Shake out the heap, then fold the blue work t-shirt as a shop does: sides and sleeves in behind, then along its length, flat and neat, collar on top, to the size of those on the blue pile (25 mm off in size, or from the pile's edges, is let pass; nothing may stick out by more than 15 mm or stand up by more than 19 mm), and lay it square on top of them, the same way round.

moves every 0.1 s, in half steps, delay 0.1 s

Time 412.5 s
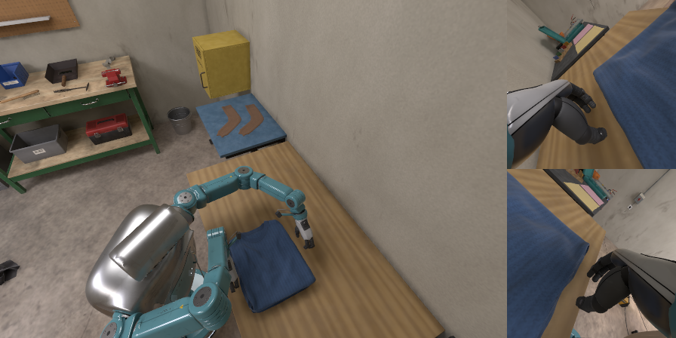C548 R475758329500600500533500405044t515517624i521576625m504576625e468683289 L553757370500600500449500586045t515483624i521423625m504424625e487721435

R495442504510498503500e496482472 L497442500509504505500
R497440502514496505500 L496442498513506507500
R494440502515496506500e484460467 L492442499515506509500
R494442505516496508500e474446472 L487442500516508508500
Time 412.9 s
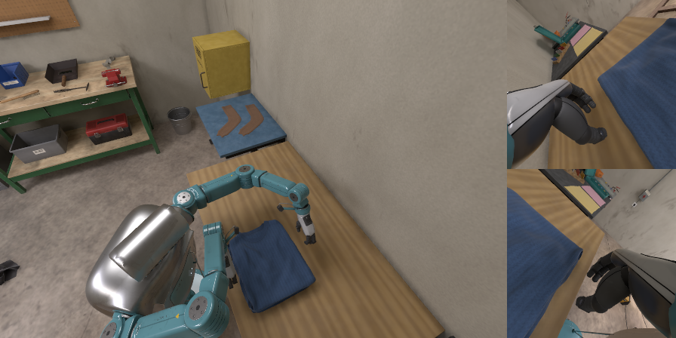C548 R473743330497600508535509407044t515517624i521576625m504576625e467677281 L552743370496600508452491587045t515483624i521423625m504424625e491713430

R495442506516496508500e468442474 L482442499516508508500
R496442508516496508500e468448474 L479442499516508508500
R495442509516496505500e466450478 L476442498516508508500
R494444512516496505500e468458482 L473442501516508508500
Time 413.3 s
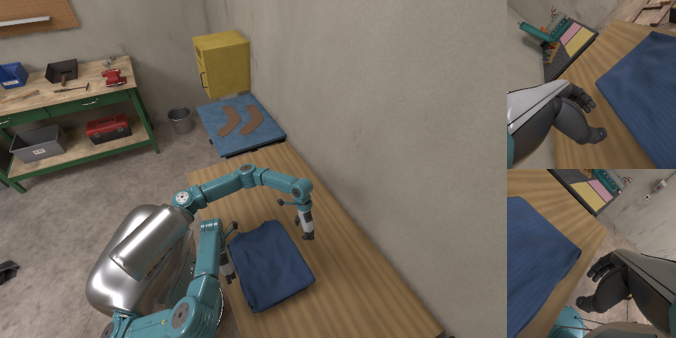C548 R472731332492598520537522409044t515517624i521576625m504576625e460666276 L548731371491598520458478588045t515483624i521423625m504424625e493705424

R494444512516496508500e478474481 L469442499516508508500
R497456510512498506500 L476456498512506506500
L489480499505502504500
R500496503503500500500 L496496501
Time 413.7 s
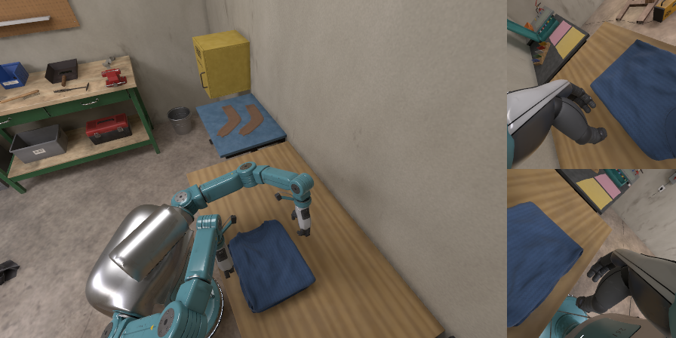C548 R471722334488595528537530412044t515517624i521576625m504576625e457662273 L543722371489595528463470588045t515483624i521423625m504424625e494699421

hold
hold
R515520486493500498500 L505520484496500498500
R530540477489500496500 L510540467489500496500
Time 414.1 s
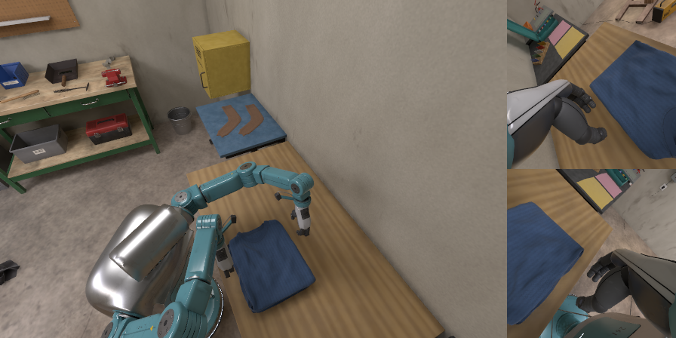C548 R472724334489596527538529412044t515517624i521576625m504576625e457662273 L543723370489596527463471588045t515483624i521423625m504424625e494700421

R538552471486500495500 L512552460486500495500
R537550469486500495500 L512550460486500495500
R535550470487500493500e526534498 L509550460487500493500
R535550470487500493500e530542497 L511550459487500493500
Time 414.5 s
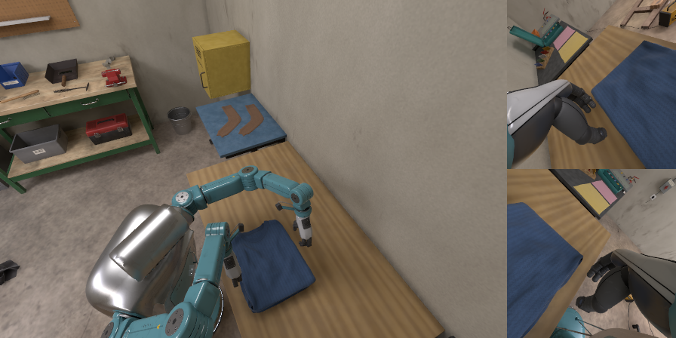C548 R480734327492598518538519410044t515517624i521576625m504576625e461668273 L545734361492598518462480590045t515483624i521423625m504424625e495707421

R536550472488500494500e532550496 L512550460486500495500
R536550472488500494500e529550495 L512550460486500495500
R536550472485500494500e529554498 L511550461485500494500
R535548470485500494500e530562492 L509550460487500493500
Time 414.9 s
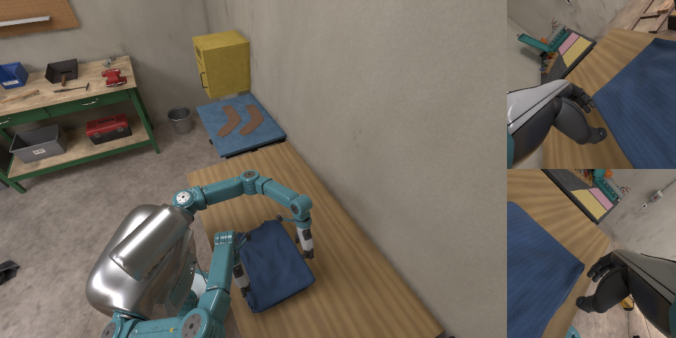C548 R487744321496599510539511409044t515517624i521576625m504576625e466676272 L548744353496599510461489592045t515483624i521423625m504424625e495712420

R535550470487500493500e527570489 L511550461487500493500e502520496
R534548472488500494500e523566490 L512548463488500494500e501526494
R521530484492500496500e514542495 L506528478
R508510494 L501510492
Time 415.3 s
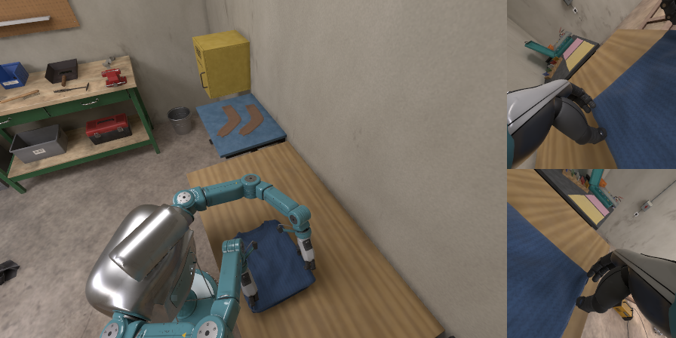C548 R495754315499600500539500408044t515517624i521576625m504576625e472691270 L550754345500600501461499592045t515483624i521423625m504424625e496719419

L499498498497500500500
hold
hold
R501508502 L501510502
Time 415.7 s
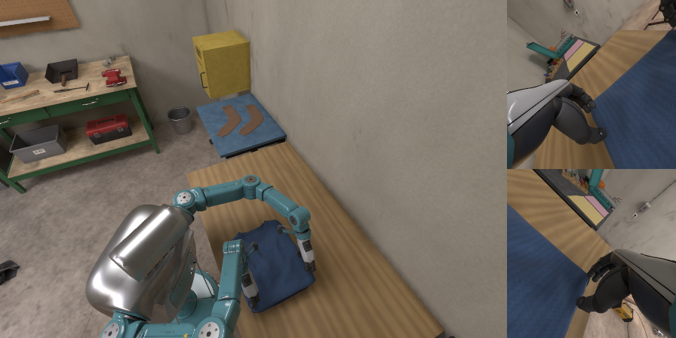C548 R495754315500600500539500408044t515517624i521576625m504576625e472691270 L550754344500600500461500592045t515483624i521423625m504424625e495719419

R498516501 L500516500
R500522500 L500520500
R500522500e506526498 L500520500
R500522500e507532500 L500520500
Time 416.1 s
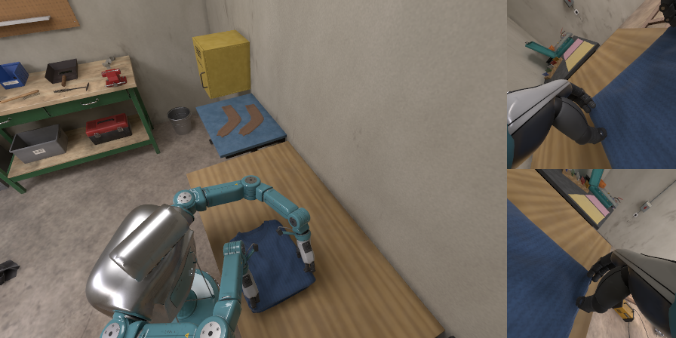C548 R495758315500600500539500408044t515517624i521576625m504576625e473695270 L550758344500600500461500592045t515483624i521423625m504424625e495721419

R500522500e506530498 L500520500
R500522500 L500520500
R500520500 L500518500
hold
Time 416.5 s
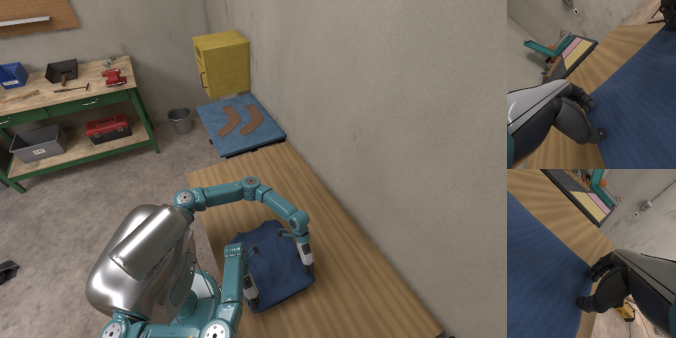C548 R495762315500600500539500408044t515517624i521576625m504576625e474699269 L550761344500600500461500592045t515483624i521423625m504424625e495723419

R500504500
L500500500
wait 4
R500472500 L500474500
R500446500 L500452500
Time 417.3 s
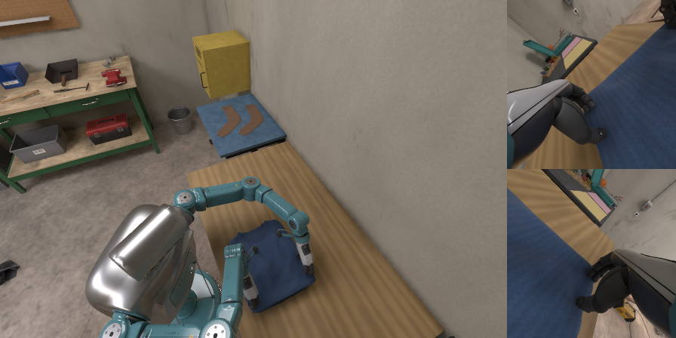C548 R495763315500600500539500408044t515517624i521576625m504576625e474699269 L550762344500600500461500592045t515483624i521423625m504424625e495723419

R498452501 L498454501
R498474504 L498476504
R495490516 L495490514
R490496530 L490496526
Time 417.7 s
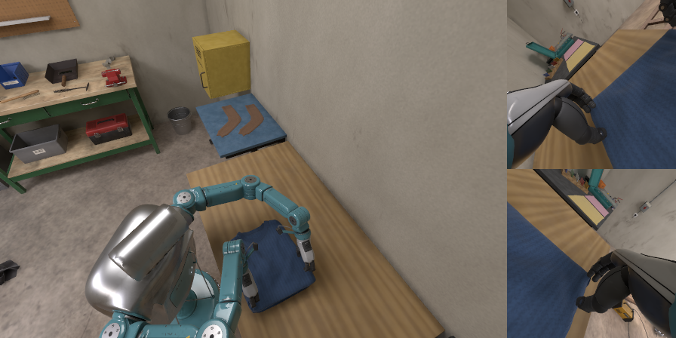C548 R494755315500600500539500408044t515517624i521576625m504576625e473695269 L550754345500600500461500592045t515483624i521423625m504424625e495720419

R484500545 L482500542
R480500556 L477500553
R474500568e496498566 L473500564
R474500571e492498569 L473500566
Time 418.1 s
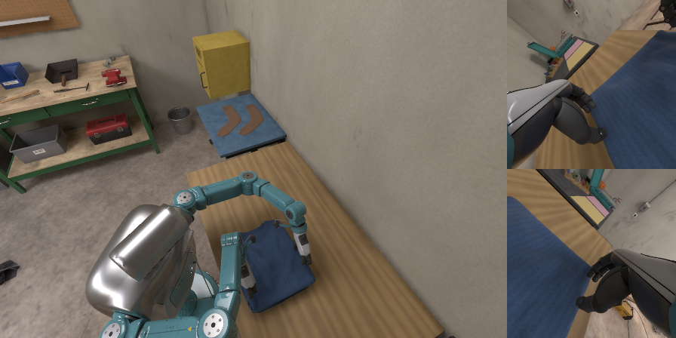C548 R491754324500600500539500408044t515517624i521576625m504576625e474696278 L547754353500600500461500592045t515483624i521423625m504424625e492720427

R481500547e494500548 L481500545
R493502518e498502517
Re500500500
hold
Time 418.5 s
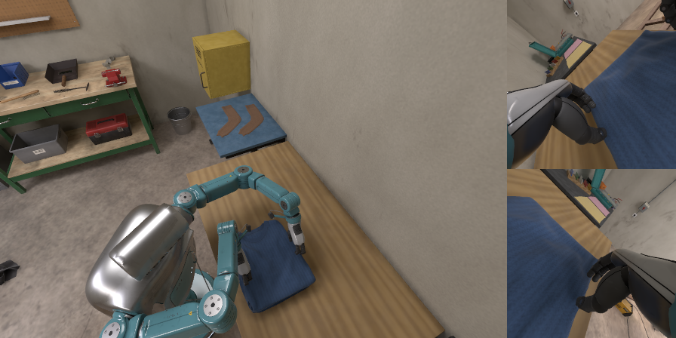C548 R488754334500600500539500408044t515517624i521576625m504576625e472696287 L543754362500600500461500592045t515483624i521423625m504424625e487721435

hold
hold
R500508500 L500508500
R500516500 L500516500
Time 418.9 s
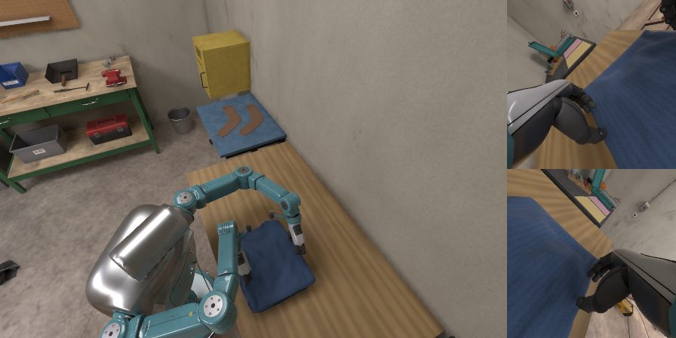C548 R488754334500600500539500408044t515517624i521576625m504576625e473696287 L543754362500600500461500592045t515483624i521423625m504424625e487721435

R500520500 L500522500
R500520500 L500522500
R500520500 L500520500
R500520500 L500520500
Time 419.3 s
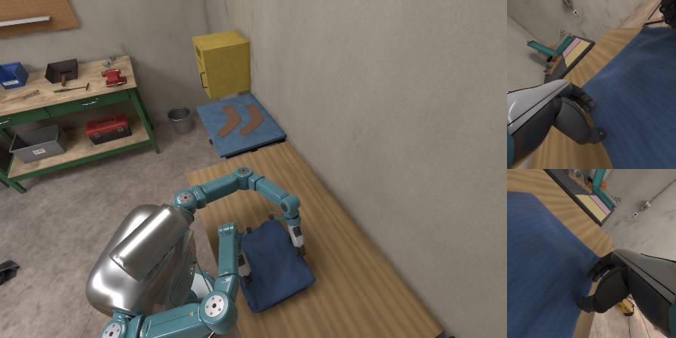C548 R488759334500600500539500408044t515517624i521576625m504576625e473698288 L543758362500600500461500592045t515483624i521423625m504424625e486723435

R500520500 L500520500
R500518500 L500518500
R500512500 L500512500
hold
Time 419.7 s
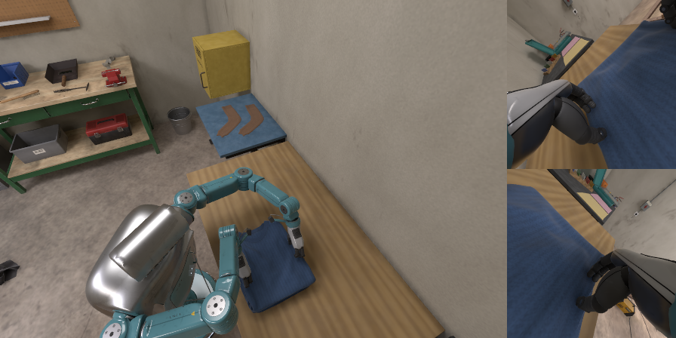C548 R488762334500600500539500408044t515517624i521576625m504576625e473700288 L543762362500600500461500592045t515483624i521423625m504424625e486724435

hold
hold
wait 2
R500474500 L500470500e503480500
R500450500 L500444500t500499501
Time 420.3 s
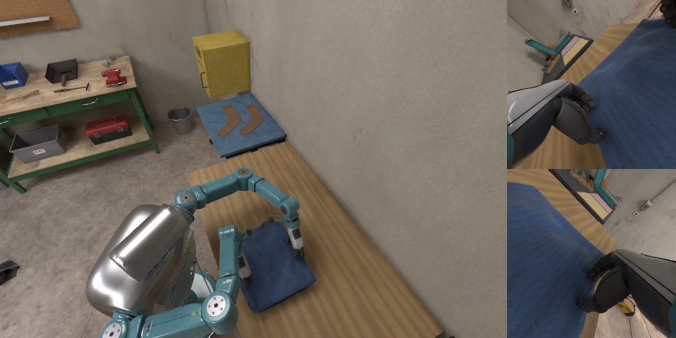C548 R488762334500600500539500408044t515517624i521576625m504576625e473700288 L543762362500600500461500592045t515483624i521423625m504424625e486724435

R499438498504500502500e491452489 L498450501499502498500
R499442496508500504500e489442479 L496478505497502500500
R498442491511500504500e486438475 L494492515494502499500
R495444486512500506500e485440464 L487494523493504498500t500500499e491502515
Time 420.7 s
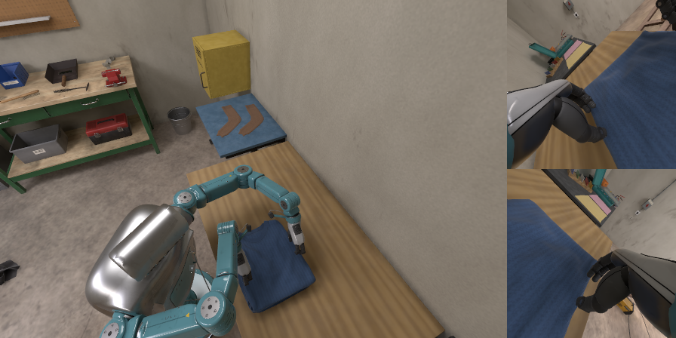C548 R487748333498600505539505408044t515517624i521576625m504576625e471688284 L542753363501600498462502592044t515482625i521423625m504424625e486720437

R491444479515500506500e480438457 L480496530495506496500e474502532
R490444475515500506500e478442451 L476498538493504498500
R487446470513500507500e473442448 L471500548494504499500t500501500
R484448467513500507500e466440446 L468498557493504498500
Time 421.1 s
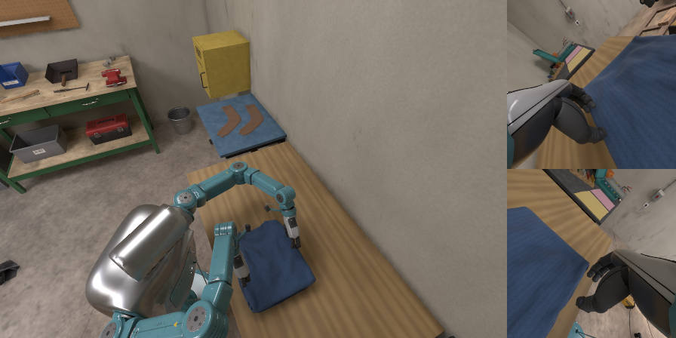C548 R485738329495599514539515409044t515517624i521576625m504576625e468679277 L538753369502600494465507593044t515482624i521423625m504424625e481721442

R482450461513500507500e459440443 L462498565493504498500
R480450457512500506500e456446443 L458500570494504499500
R477450454512500506500e460462435 L456500577494504499500
R477456454512500506500e469480433 L456500577494504499500
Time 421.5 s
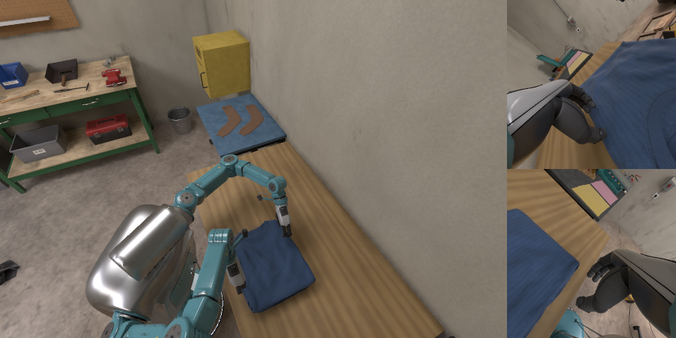C548 R481726320490596525538527411044t515517624i521576625m504576625e457665261 L529753385504599488468512594044t515483624i521423625m504424625e465718456

R487474470508500504500 L469500549497504500500
L489500519
R502500499
hold
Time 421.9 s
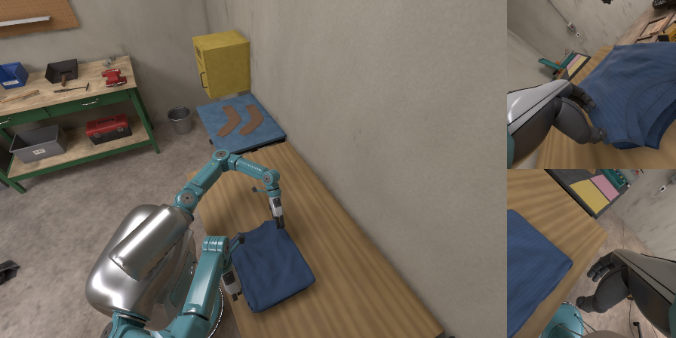C548 R479723316488595528538531413044t515517624i521576625m504576625e455664256 L525753392504599487470514594044t515483624i521423625m504424625e459716459

hold
L502506499
L502516499
L500520500
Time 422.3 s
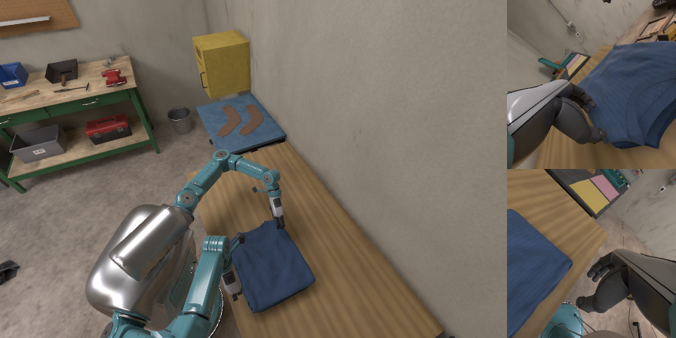C548 R479722316488595528538530412044t515517624i521576625m504576625e455664256 L525754392504599487470514594044t515483624i521423625m504424625e459717459

L500520500
L500520500
L500520500
L500520500
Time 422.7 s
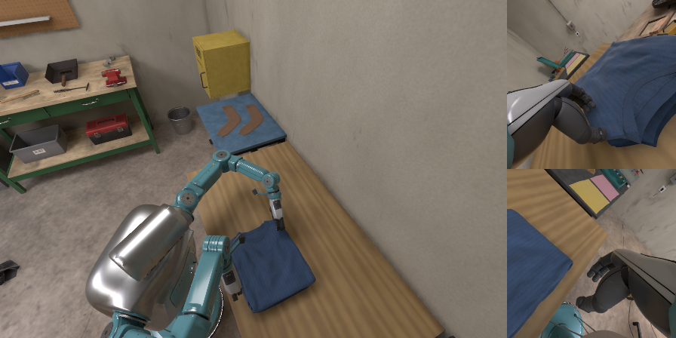C548 R479722316488595528538530412044t515517624i521576625m504576625e455664256 L525758392504599487470514594044t515483624i521423625m504424625e459718459

L500520500
L500520500
L500518500
hold
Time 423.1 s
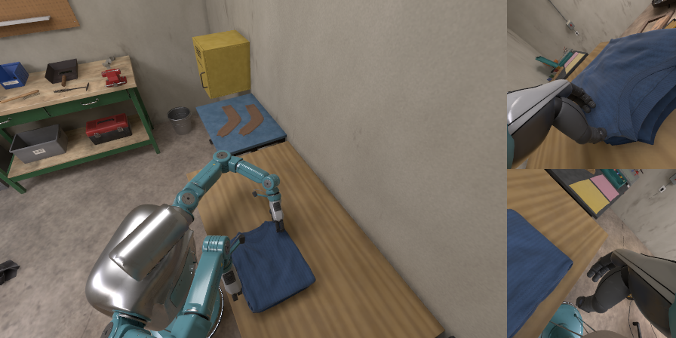C548 R479722316488595528538530412044t515517624i521576625m504576625e455664256 L525762392504599487470514594044t515483624i521423625m504424625e459718459

L500504500
hold
hold
hold
L500466500
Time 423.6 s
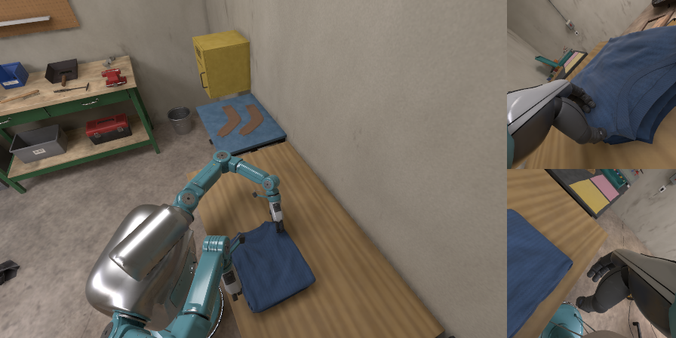C548 R479722316488595528538530412044t515517624i521576625m504576625e455664256 L525763392504599487470514594044t515483624i521423625m504424625e459718459

L499438498
L499442498502504499500
L497466500504510499500
L493484498508516501500
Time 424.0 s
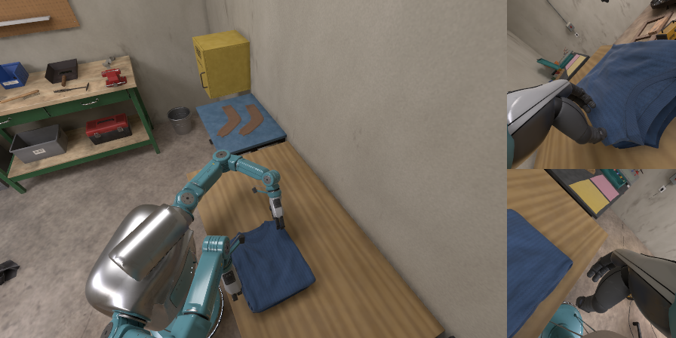C548 R479722316488595528538530412044t515517624i521576625m504576625e455664256 L525753392505599488472513595044t515483624i521423625m504424625e459717459

L485492494511522501500
L477496493513524500500
L465498491513526500500
L457498490514526499500
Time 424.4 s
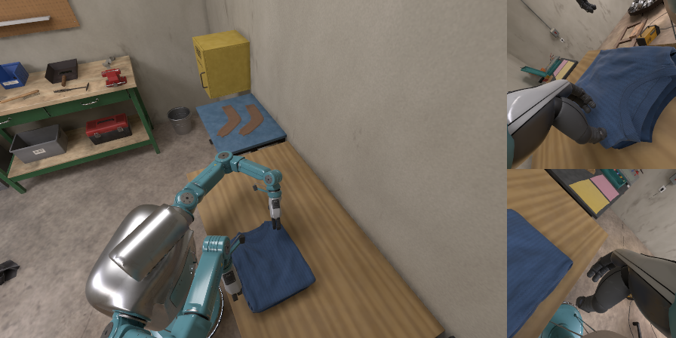C548 R479722316488595528538530412044t515517624i521576625m504576625e455664256 L520751390503600496489504599044t515483624i521423625m504424625e463717457

L450498488514526499500
L441500485513526500500
L432500484513524500500
L425500485513524500500
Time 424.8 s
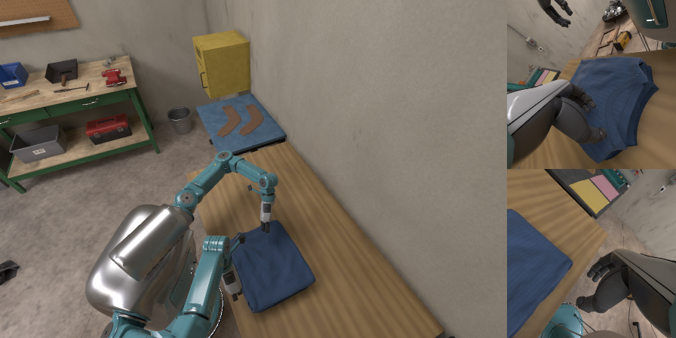C548 R479722316488595528538530412044t515517624i521576625m504576625e455664256 L510751388504600505506495600044t515483624i521423625m504424625e463717457

L420498481513526500500
L411500480511526501500
L405500478511526501500e494490505
L397500478514524502500e502488499
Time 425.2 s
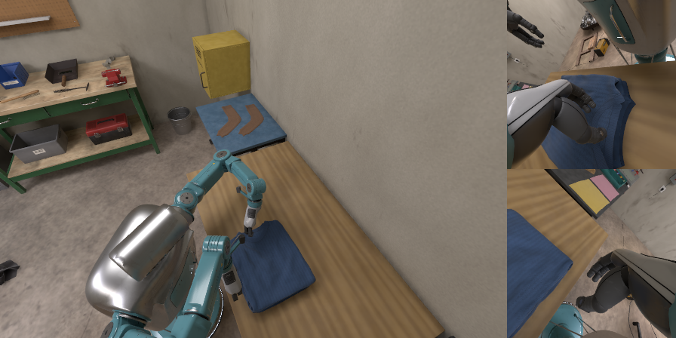C548 R479722316488595528538530412044t515517624i521576625m504576625e455664256 L489751384506599514526485595044t515483624i521423625m504424625e461715459

L400500478513522500500
L436500486507514502500
L476500495501506502500
hold
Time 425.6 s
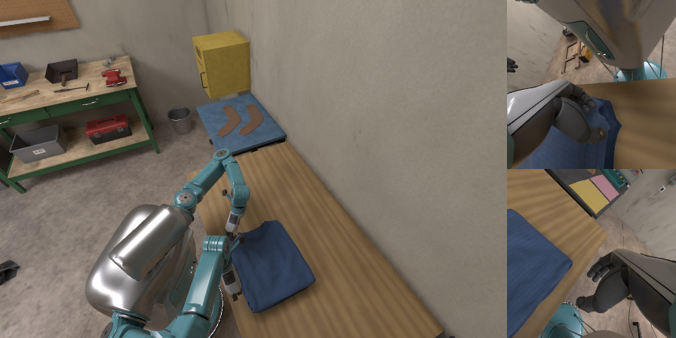C548 R479722316488595528538530412044t515517624i521576625m504576625e455664256 L476751381508598519536479591044t515483624i521423625m504424625e461714458

hold
hold
L502510499
L502518499
L500522500
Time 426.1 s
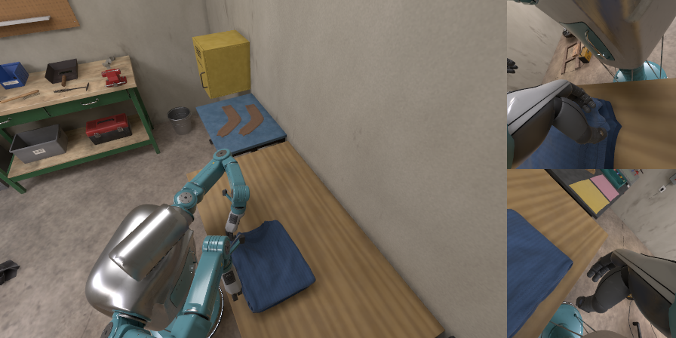C548 R479722316488595528538530412044t515517624i521576625m504576625e455664256 L476752381508598519537479591044t515483624i521423625m504424625e461715458

L499520498
L500520500
L500520500
L500522500
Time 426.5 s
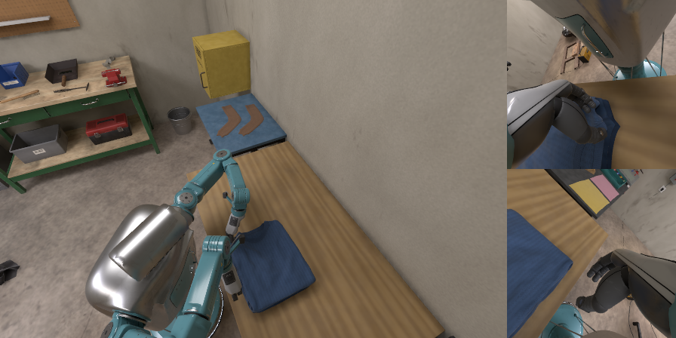C548 R479722316488595528538530412044t515517624i521576625m504576625e455664256 L476756381508598519537479591044t515483624i521423625m504424625e461715459

L500522500
L500520500
L500520500
hold
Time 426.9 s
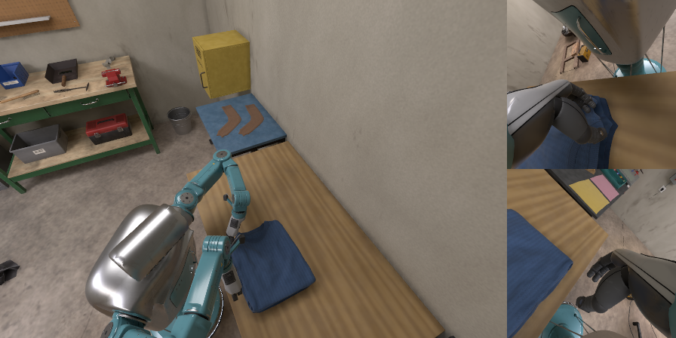C548 R479722316488595528538530412044t515517624i521576625m504576625e455664256 L476761381508598519537479591044t515483624i521423625m504424625e460717459

L500504500
hold
hold
L500486500
L500472500
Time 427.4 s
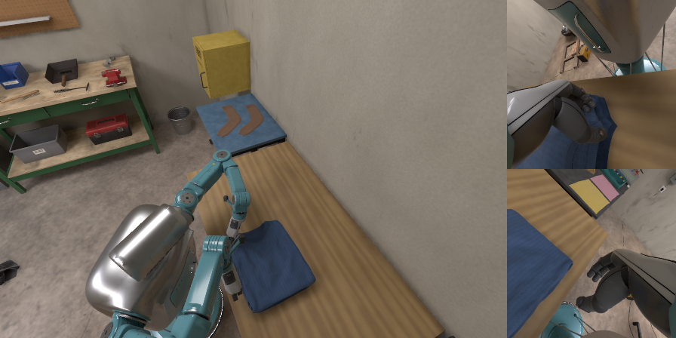C548 R479722316488595528538530412044t515517624i521576625m504576625e455664256 L476762381508598519537479591044t515483624i521423625m504424625e460717459

L500464500
L499464498
L500464500
L500468500
